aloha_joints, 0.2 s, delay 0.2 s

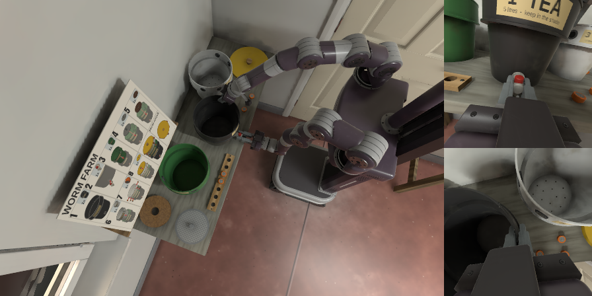R joints -23 66 11 58 -31 20 50, 648 15 161, 47 0 -88, 0 -100 -1, 9. L joints -18 93 62 22 19 -89 0, 515 121 31, 100 2 2, 2 -100 1, 21. Torso joints 800. Base. Camera 423 595 1310, 12 -28 -95, -94 -33 -2
[-0.307, 1.619, 1.088, 0.389, 0.328, -1.547, -0.007, 0.23, -0.398, 1.155, 0.194, 1.020, -0.538, 0.357, 0.871, 0.09, 0.800, 0.000, 0.000, 0.000]

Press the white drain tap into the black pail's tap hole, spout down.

[-0.296, 1.619, 1.088, 0.389, 0.308, -1.547, -0.004, 0.48, -0.400, 1.149, 0.205, 1.022, -0.565, 0.344, 0.891, 0.32, 0.800, 0.000, 0.000, 0.000]
